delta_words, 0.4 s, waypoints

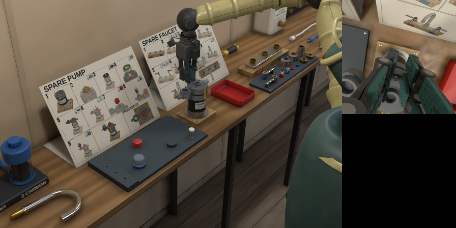R 61 892 1608, 0 100 0, 71 0 71, 16. Camera 1910, 0 55 83, 100 0 0

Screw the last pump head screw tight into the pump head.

R down 1 tipaway 0 close 8
